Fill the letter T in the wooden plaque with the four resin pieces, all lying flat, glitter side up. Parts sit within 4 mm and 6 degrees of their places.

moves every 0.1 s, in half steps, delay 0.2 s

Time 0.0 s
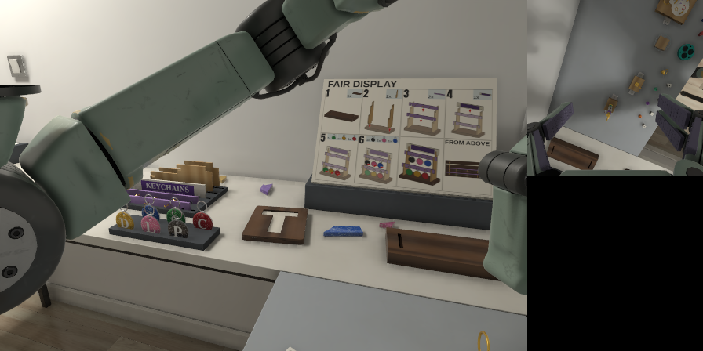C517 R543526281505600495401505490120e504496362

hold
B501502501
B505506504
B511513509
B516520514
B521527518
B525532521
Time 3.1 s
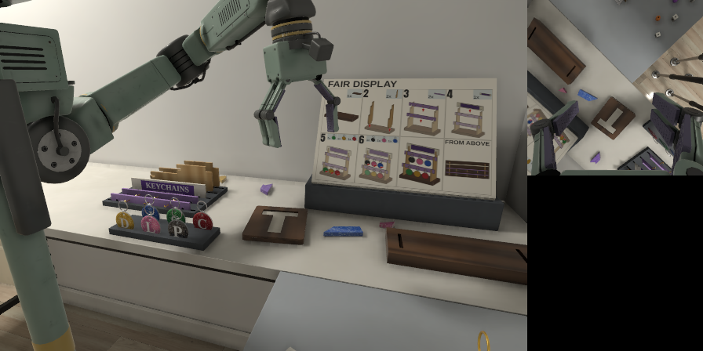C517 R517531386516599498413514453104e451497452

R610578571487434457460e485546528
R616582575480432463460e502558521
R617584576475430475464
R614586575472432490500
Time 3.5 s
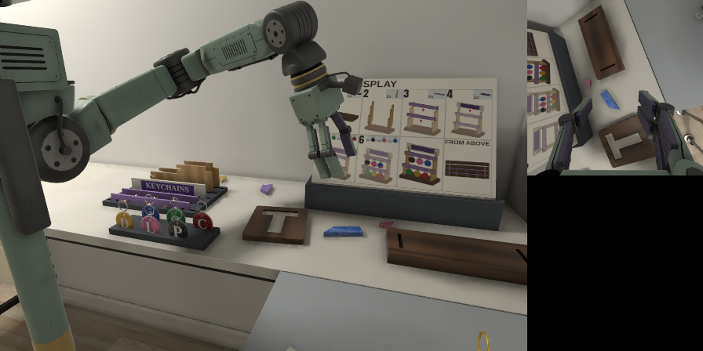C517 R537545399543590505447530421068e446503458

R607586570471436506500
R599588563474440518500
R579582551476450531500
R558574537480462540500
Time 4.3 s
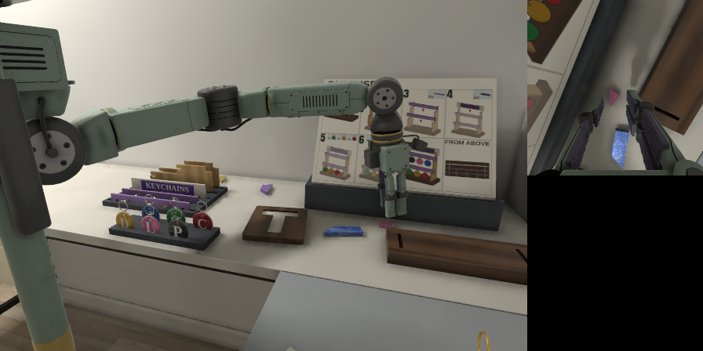C517 R570577422513599503513501401036e473523442

R499510498498498510500
hold
hold
R500500500
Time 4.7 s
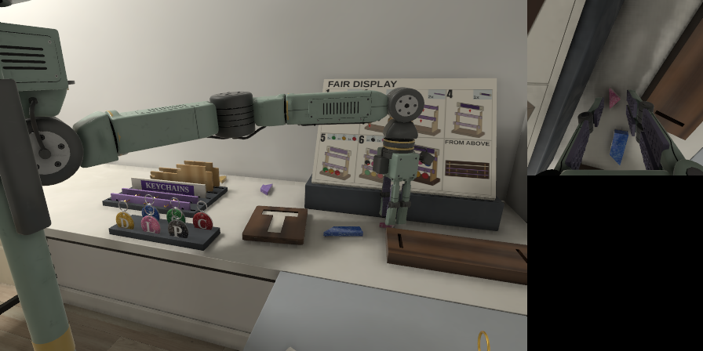C517 R571582422500600500516500401036e481526431

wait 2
R500502500500500500492
R501504502
R501512502
R501518502
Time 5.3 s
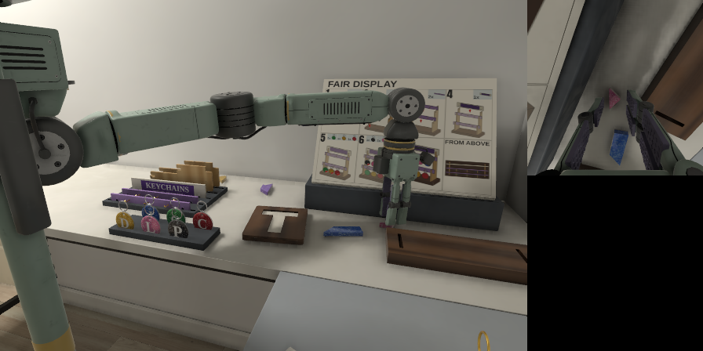C517 R571582422500600500516500401036e481526431

R500520500
R500514500
R500508500
hold
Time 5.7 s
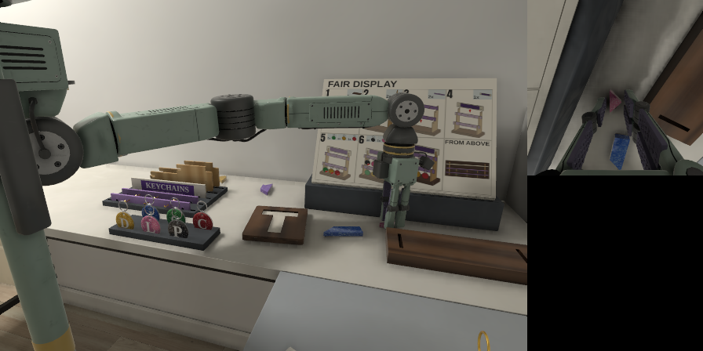C517 R571585422500600500516500401028e481527431

hold
hold
R500500500502500499481
R500502500
hold
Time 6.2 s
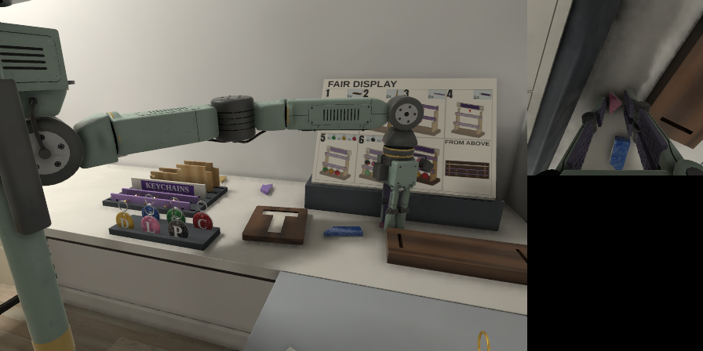C517 R571586422500600500516500401028e481528431

hold
hold
hold
hold
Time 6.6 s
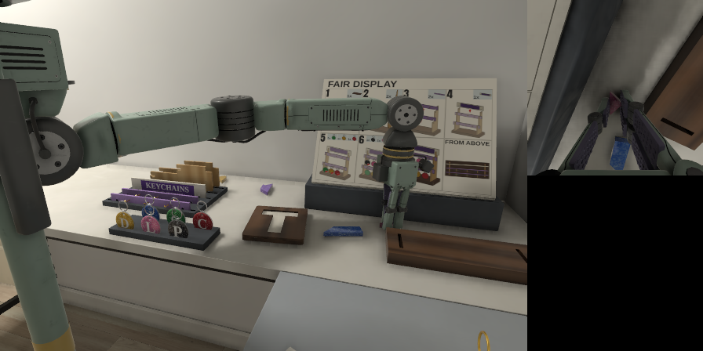C517 R571586422500600501516501401016e481528432

R499490498
R496478500500502500500
R482462505500508500500
R466456509498516501500
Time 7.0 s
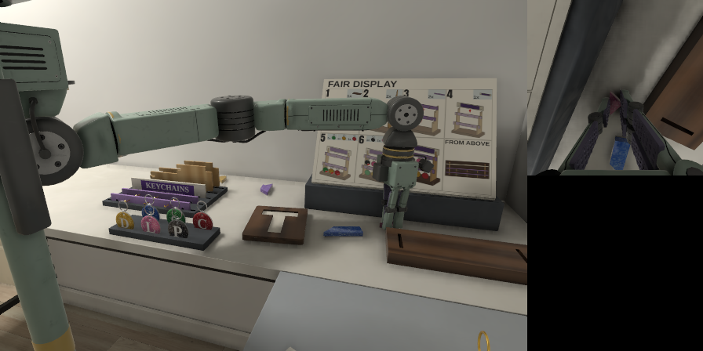C517 R571586422500600501516501401015e481527432

R443464512498526501500
R422480516498536501500
R402494520500544500500
R386498524498552501500e408508587
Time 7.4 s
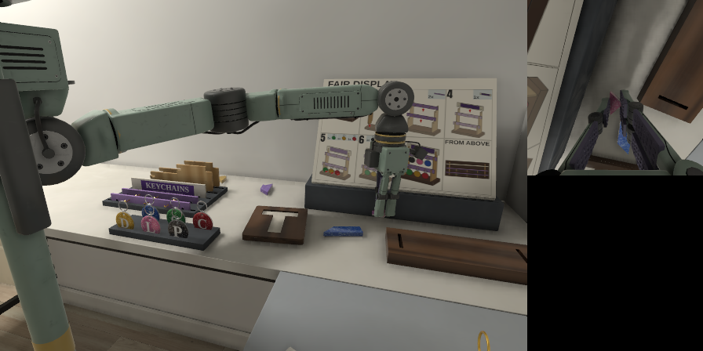C517 R564578423500600500505500400015e475523439

R374500528499558503500e395510584
R370502528499558503500
R365502528499560503500
R367502527499560503500
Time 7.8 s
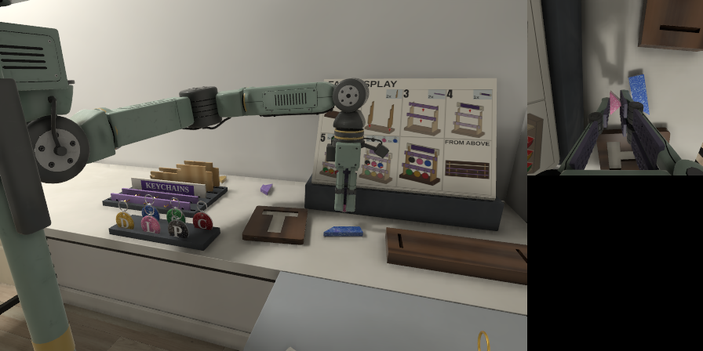C517 R542577428501600501471501404015e456524457

R376500527499556503500
R392500523499550503500
R411504520499542503500
R429508515499532503500
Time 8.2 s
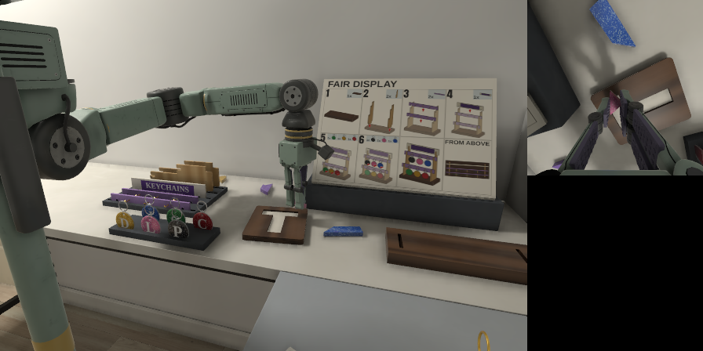C517 R519577433502600501438502421015e432524469

R455514510499520503500
R473518505499512503500
R489518501498506501500
R498512501500502500500
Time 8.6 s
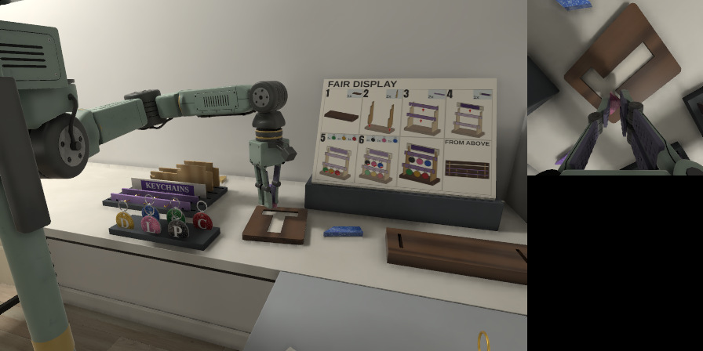C517 R501578437501600500419501442015e418526472

R501506502
hold
hold
R500500500
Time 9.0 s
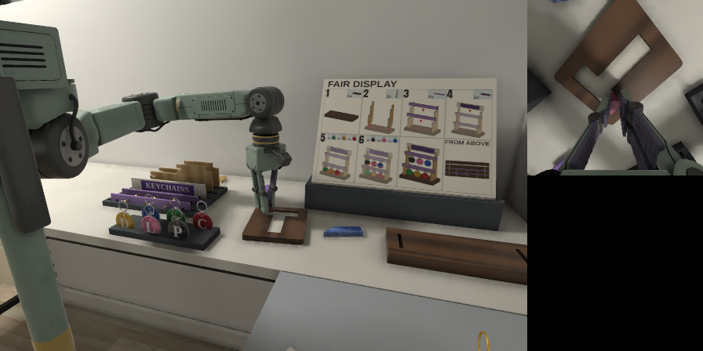C517 R499581437500600500417500444015e416528472

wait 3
R500502500
R499504503
R499506503
R498508501
R499508498
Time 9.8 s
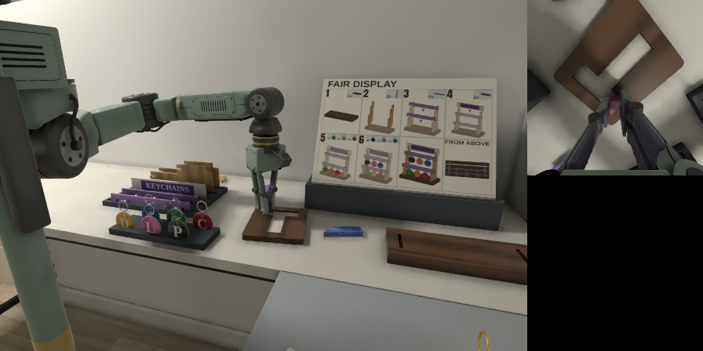C517 R499582437500600500417500444015e416528472

R497508499
R497506499
R497504499
hold
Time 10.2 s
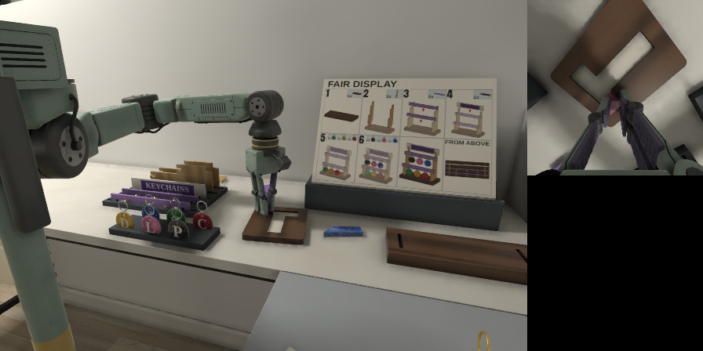C517 R499583437500600500417500444015e416528472

R500502500
hold
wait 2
R500500500500500500510
R500500500500500500509
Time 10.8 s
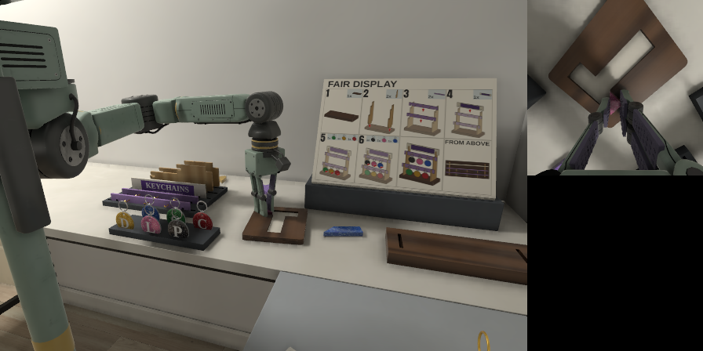C517 R499584437500600500417500444015e416529473

hold
hold
hold
hold
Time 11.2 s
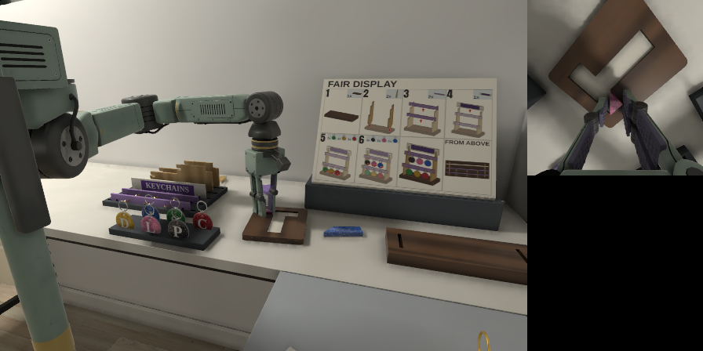C517 R499584437500600500417500444024e416529473

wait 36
R500488500e500500500
R500472500e500496500
R501450506503492494500
R502440517507480487521
R502446533511464478500
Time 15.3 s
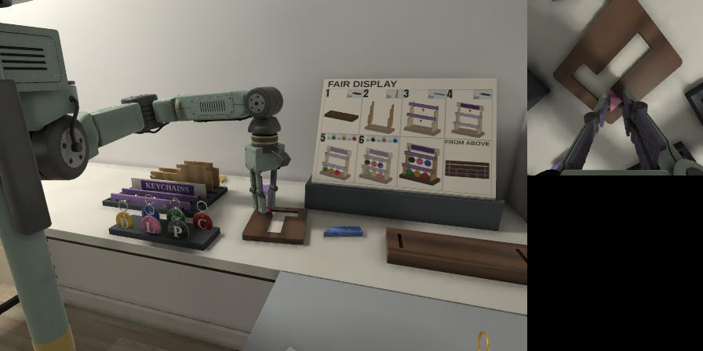C517 R499580437501600500418501443024e416529472

R504464546513448468500
R504484563513430457500
R506494576510416450500
R505498583503408451500e432532500
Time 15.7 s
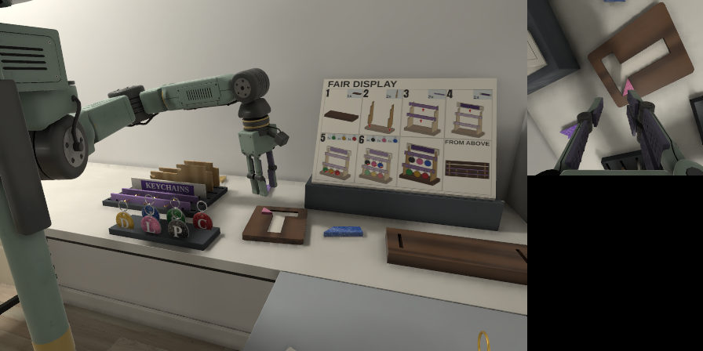C517 R499570445517598511439519423043e408523473

R504498586494404454500e452544498
R504500586482404462500
R504500588473404469500
R501504588466406482500
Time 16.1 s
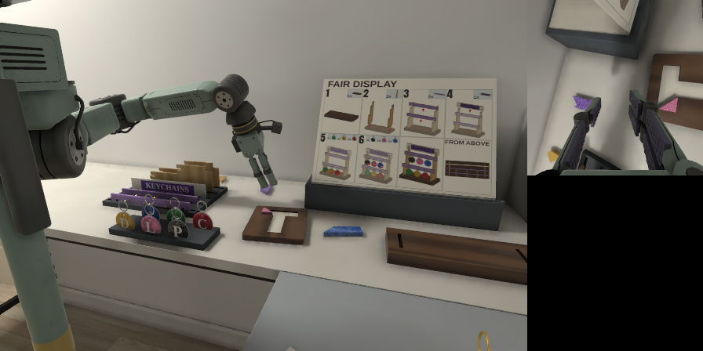C517 R500570462535589529507528404045e395529473

R501508583458406493500
R501520579453408505500
R500534572451412514500
R499546562455424522500
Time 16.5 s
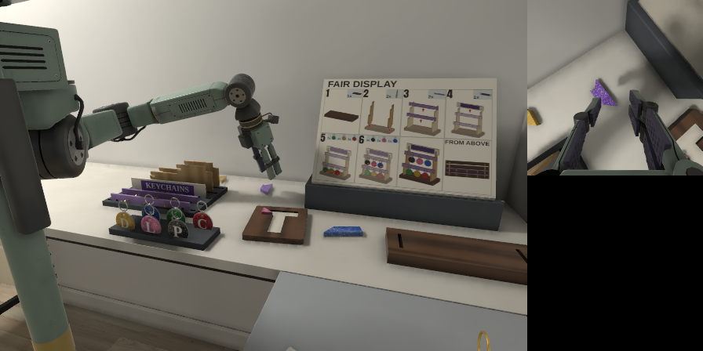C517 R501571478528592528562504422045e396535473

R499548546465440523500
R500538530477460517500
R500526518488476511500
R498512510494488505500
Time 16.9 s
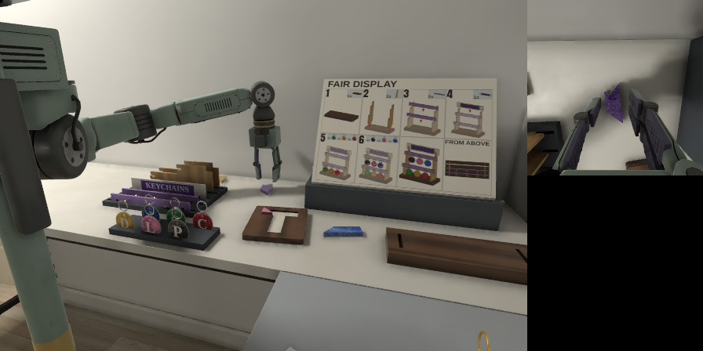C517 R501580491504600504595498470045e410536473

hold
R500500500
hold
hold
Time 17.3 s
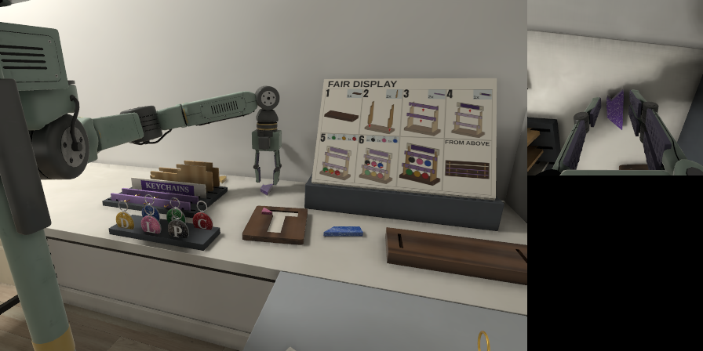C517 R500582493500600499597500478045e414537473

hold
R501500502500500500492
R503502501
R503508501
R503516501
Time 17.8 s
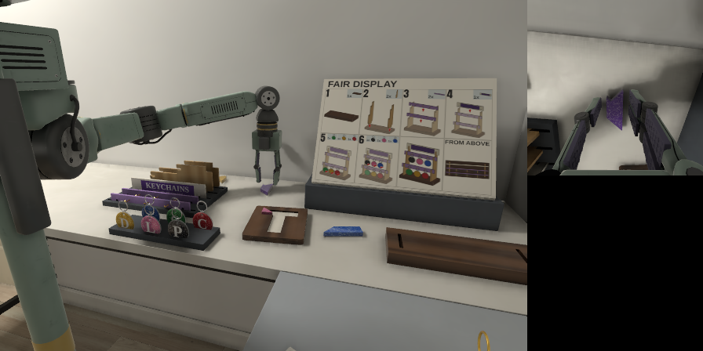C517 R501582493500600500597500477041e414537473

R501516502
R501514502
hold
hold
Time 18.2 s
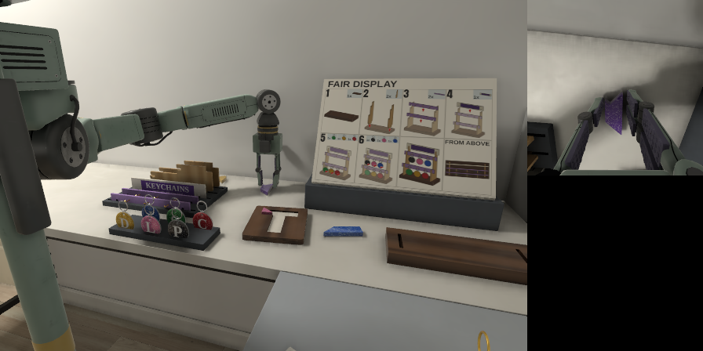C517 R501585493500600500597500477037e414538473

hold
R500500500502500499485
R500502500
hold
hold
